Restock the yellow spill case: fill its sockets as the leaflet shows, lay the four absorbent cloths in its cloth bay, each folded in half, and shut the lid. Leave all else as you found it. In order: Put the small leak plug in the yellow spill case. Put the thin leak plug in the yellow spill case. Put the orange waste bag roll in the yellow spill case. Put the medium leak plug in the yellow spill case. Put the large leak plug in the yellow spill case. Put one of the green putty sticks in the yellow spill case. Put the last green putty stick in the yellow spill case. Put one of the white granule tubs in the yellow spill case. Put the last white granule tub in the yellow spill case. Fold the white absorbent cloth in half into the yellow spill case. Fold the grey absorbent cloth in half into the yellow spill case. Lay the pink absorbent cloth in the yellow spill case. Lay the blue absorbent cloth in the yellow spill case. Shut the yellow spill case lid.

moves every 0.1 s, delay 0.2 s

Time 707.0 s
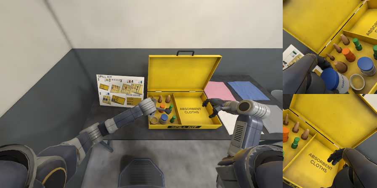C550 R609632329500600500501500600066t516506624i524587625m506588625r490540566l478540559e588623243 L523646338500600499469500405047t514485624i524423625m506421626r490457556l478458551e444618288 E500550

L505531498t502486498m500508498e502504495
L502521498
L500510499
hold
L499499499
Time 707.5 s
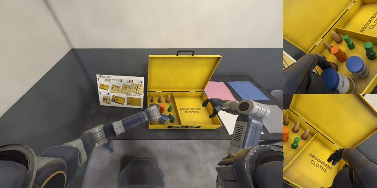C550 R609631329500600500501500600066t516506624i524587625m506588625r490540566l478540559e589623243 L529661338501600500469500405047t515485624i524423625m506422626r490457556l478458551e446620286 E500550

hold
hold
hold
L498499499
L497499499
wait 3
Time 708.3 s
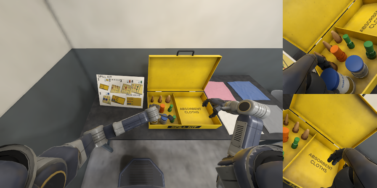C550 R609631329500600500501500600066t516506624i524587625m506588625r490540566l478540559e589623243 L528661338501600500469500405047t515485624i524423625m506422626r490457556l478458551e445620286 E500550

L499500499
L499503499
L499504499
L499504499
L499505499501500501500
L500505499
L500504499
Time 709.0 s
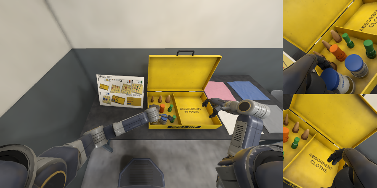C550 R609631329500600500501500600066t516506624i524587625m506588625r490540566l478540559e589623243 L528664338500600500469500405047t515485624i524423625m506422626r490457556l478458551e445620285 E500550

L499504499
L499505499t500485498
L499505499
L500505499
L500504499
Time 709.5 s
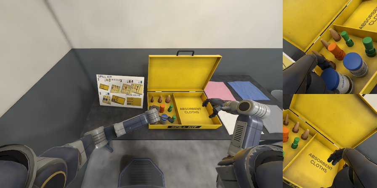C550 R609631329500600500501500600066t516506624i524587625m506588625r490540566l478540559e589623243 L528667338500600501469500405047t515485624i524423625m506422626r490457556l478458551e446620285 E500550

L499504499
L499505499
L499505499
L499504499
L499504499
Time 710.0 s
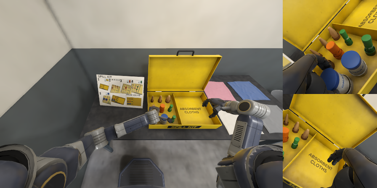C550 R609631329500600500501500600066t516506624i524587625m506588625r490540566l478540559e589623243 L529670338500600500469500405047t515485624i524423625m506422626r490457556l478458551e446621284 E500550

L499505499
L499505499
L499504499
L499504499
L499504499
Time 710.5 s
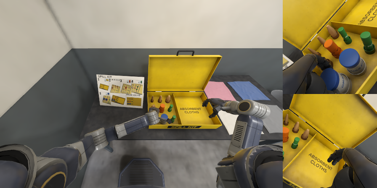C550 R609631329500600500501500600066t516506624i524587625m506588625r490540566l478540559e589623243 L529673338500600500469500405047t515485624i524423625m506422626r490457556l478458551e446621283 E500550

L499505499
L499505499
L498504499
L499499499
hold
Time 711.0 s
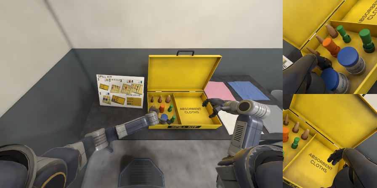C550 R609631330500600500501500600066t516506624i524587625m506588625r490540566l478540559e589623244 L529675339500600501469501405047t515485624i524423625m506422625r490457556l478458551e447622283 E500550

hold
hold
hold
hold
Lt500492499i499503499m500504499
L498500499t500501500i500501500m500501500
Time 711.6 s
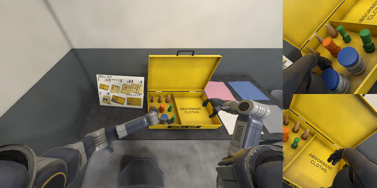C550 R609631329500600500501500600066t516506624i524587625m506588625r490540566l478540559e589623243 L529675338500600501469500405047t515485624i524423625m506422626r490457556l478458551e447622283 E500550

Lt500502500i500499500m500499500
Lt500503500i500497500m500497500
Lt500503500i500496500m500496500
Lt500507500i500492500m500492500r500501502l500501501
Li500493500r500500504l500502504
Lr500501504l500501503
Lr500503504l501501505
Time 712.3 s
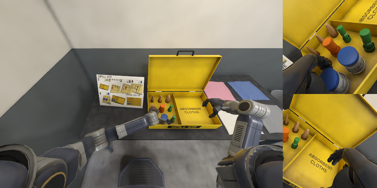C550 R609631329500600500501500600066t516506624i524587625m506588625r490540566l478540559e589623243 L528675338500600501469500405057t515490624i524418625m506417626r490457556l478459551e447622283 E500550

Lr500503504l501501504
Lr500501504l501501504
Lr500499503
Lr500500502l500500502
Lr500500502
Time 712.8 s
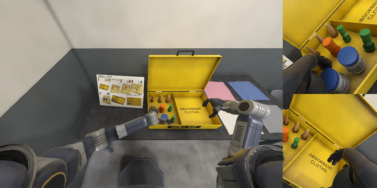C550 R609631329500600500501500600066t516506624i524587625m506588625r490540566l478540559e589623243 L528675338500600501469500405066t515494624i524413625m506412626r490460564l479461558e447622283 E500550

hold
L499493499
L499483499
L498473499
L498464499
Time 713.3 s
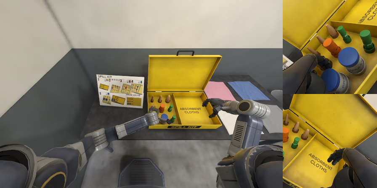C550 R609631329500600500501500600066t516506624i524587625m506588625r490540566l478540559e589623243 L528672338500600501469501405066t515494624i524413625m506412626r490460566l479461560e446621283 E500550

L496461499
L492463498500499500500e497494509
L486467496500498500500
L479471494500497500500
L472476491499495500500
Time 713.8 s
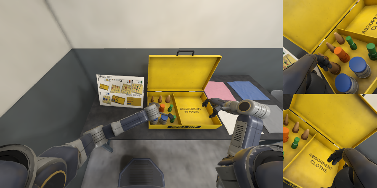C550 R609631329500600500501500600066t516506624i524587625m506588625r490540566l478540559e589623243 L526654338500600501470501405066t515494624i524413625m506412626r490460566l479461560e445620286 E500550

L467480490499494500500
L464482490500493501500
L463482490500493501500e486505486
L464482490500494500500
L463482491500494500500
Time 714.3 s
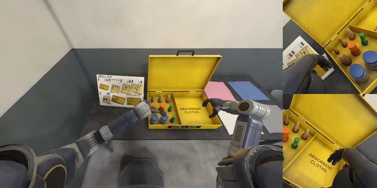C550 R609631329500600500500500600066t516506624i524587625m506588625r490540566l478540559e589623243 L508641333500600501482501402066t515494624i524413625m506412626r490460566l479461560e437623278 E500550

L468485491499494501500
L477489493499496501500
L486494496500498501500
L494498498500499500500
hold
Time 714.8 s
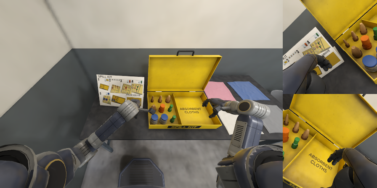C550 R609631330500600500500500600066t516506624i524587625m506588625r490540566l478540559e589623244 L493634330500600500490500400066t515494624i524413625m506412626r490460566l479461560e434626271 E500550

hold
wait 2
L499499499 B500499500
B500496500
B501491500
B501486500
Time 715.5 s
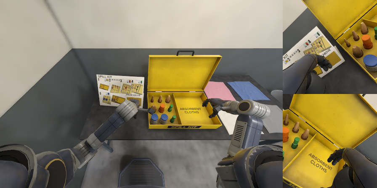C550 R609631330500600500501500600066t516506624i524587625m506588625r490540566l478540559e589623243 L493634330500600500490500400066t515494624i524413625m506412626r490460566l479461560e434626271 E500550

B501482500
B501478500
B502474500
B502469500
B502465500
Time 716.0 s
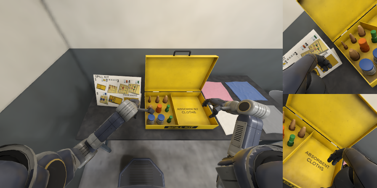C550 R609631330500600500501500600066t516506624i524587625m506588625r490540566l478540559e591623244 L493634330500600500490500400066t515494624i524413625m506412626r490460566l479461560e435626271 E500550

B503462499
B503458499
B503454500
B503451500
B504448500
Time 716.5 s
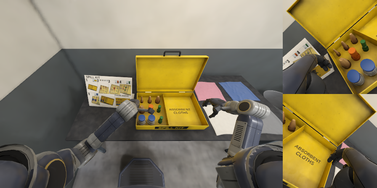C550 R609631329500600500501500600066t516506624i524587625m506588625r490540566l478540559e592623244 L493634330500600500490500400066t515494624i524413625m506412626r490460566l479461560e437626271 E500550

B504446500
B504443500
B503441499
B504439499
B504438500
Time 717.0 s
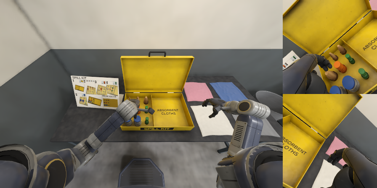C550 R609631329500600500501500600066t516506624i524587625m506588625r490540566l478540559e593623243 L493634330500600500490500400066t515494624i524413625m506412626r490460566l479461560e437626271 E500550

B504436500
B504435500
B505435500
B505435500
B504434499
